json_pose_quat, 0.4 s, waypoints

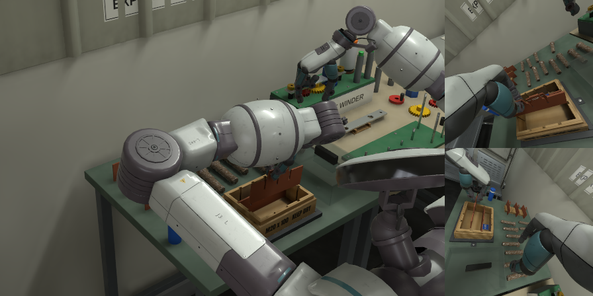R 756 -387 252, 1 0 -100, 51 86 0, 34, tips 22 21 153, 22 95 155, 8 55 93. L 631 -120 171, 10 6 -99, -98 -18 -10, 0, tips 21 -47 153, 25 -65 155, 9 -56 80. Base. Camera -321 857 1126, 64 -54 -55, -63 -78 3
{"right": {"position": [0.756, -0.387, 0.252], "rotation": [0.002, 0.262, 0.965, 0.001], "gripper": 0.034, "thumb": [0.022, 0.021, 0.153], "index": [0.022, 0.095, 0.155], "middle": [0.008, 0.055, 0.093]}, "left": {"position": [0.631, -0.120, 0.171], "rotation": [0.053, -0.769, 0.637, -0.018], "gripper": 0.000, "thumb": [0.021, -0.047, 0.153], "index": [0.025, -0.065, 0.155], "middle": [0.009, -0.056, 0.080]}, "base": [0.000, 0.000, 0.000]}

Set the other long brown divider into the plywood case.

{"right": {"position": [0.756, -0.388, 0.252], "middle": [0.008, 0.055, 0.092]}, "left": {"position": [0.634, -0.120, 0.164], "rotation": [0.045, -0.770, 0.636, -0.023], "thumb": [0.022, -0.060, 0.148], "index": [0.027, -0.052, 0.150], "middle": [0.009, -0.056, 0.079]}}
